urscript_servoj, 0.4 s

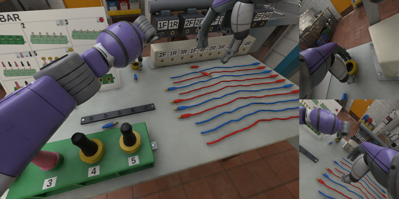R joints 117 50 -42 124 80 -102 44, 465 -151 1036, 0 0 -100, 93 37 0, 59, tips 15 10 124, 24 84 125, 6 84 125, -10 40 66. L joints 112 1 -67 42 28 -84 73, 735 72 818, 0 1 -100, -81 -59 0, 59, tips 15 -10 124, 24 -84 126, 6 -84 125, -10 -40 66. Torso joints 294. Base. Head 0 50. Camera 197 0 1171, 64 0 -77, 0 -100 0
servoj([2.0357, 0.8750, -0.7414, 2.1701, 1.4023, -1.7858, 0.7630]) # right
rq_move(97) # right
set_thumb([0.015, 0.010, 0.124]) # right
set_index([0.024, 0.084, 0.125]) # right
set_middle([0.006, 0.084, 0.125]) # right
set_ring([-0.010, 0.040, 0.066]) # right
servoj([1.9476, 0.0202, -1.1622, 0.7279, 0.4953, -1.4631, 1.2778]) # left
rq_move(98) # left
set_thumb([0.015, -0.010, 0.124]) # left
set_index([0.024, -0.084, 0.126]) # left
set_middle([0.006, -0.084, 0.125]) # left
set_ring([-0.010, -0.040, 0.066]) # left
set_torso([0.294])
set_base([0.000, 0.000, 0.0000])
set_head([0.0005, 0.8740])

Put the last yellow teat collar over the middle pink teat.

rq_move(96) # right
set_ring([-0.010, 0.041, 0.065]) # right
rq_move(135) # left
set_thumb([0.015, -0.017, 0.124]) # left
set_index([0.024, -0.076, 0.126]) # left
set_middle([0.006, -0.076, 0.125]) # left
set_base([0.000, 0.000, 0.0001])
